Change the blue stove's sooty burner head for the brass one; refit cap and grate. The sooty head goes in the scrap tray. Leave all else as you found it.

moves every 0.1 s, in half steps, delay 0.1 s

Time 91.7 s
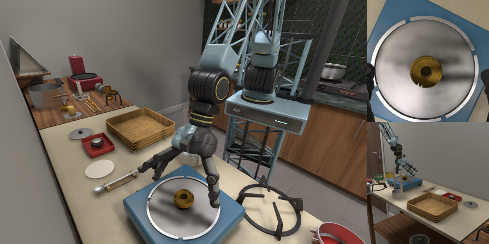C528 R499602340480593468410496544152t500410677i530625657m500590678r470620661e557448422

R486498513t500504500m500495500
R468498529500504500500t500508500m500492500
R449496547500506500500t500510500m500490500r500504496
R436494558500508500500t500510499m500490499
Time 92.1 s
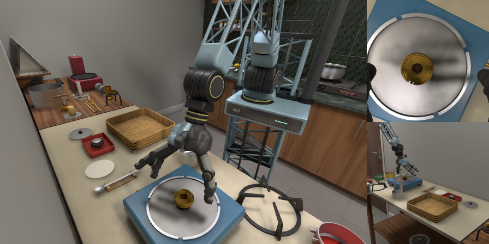C528 R494601344480593468411496546145t500414676i530625657m500583679r470620661e555448423

R426494566498508500500t500509499m500490499
R423494569498508500500t500507499m500490499
R422494573500510500500t500506500m500490500
R422494571500510500500t500507500m500489500
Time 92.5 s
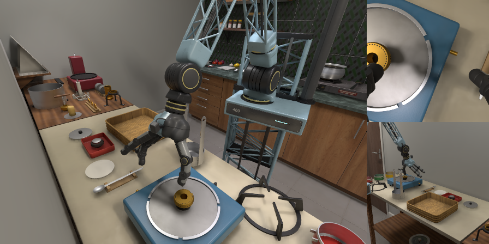C528 R478600358478592469414497551122t500424676i530625657m500570678r470620661e548448432

R423496569498508501500t500508500m500489500
R420498571498508501500t500508500m500488500
R423500569500510500500t500508500m500488500
R423502567500510500500t500508500m500488500e459510539
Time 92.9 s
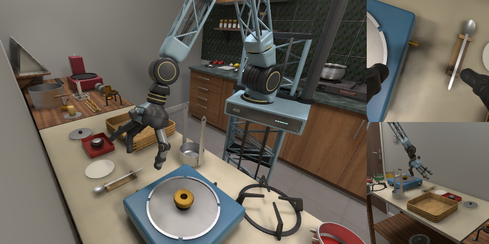C528 R461599373476592469417497556101t500432676i530625657m500556678r470620661e540448440

R423506569500508500500t500509500m500488495e454512542
R419508574498508501500t500509500m500489490e455514538
R423510569498510501500t500510500m500489485e458516535
R423512567500510502500t500510500m500493490
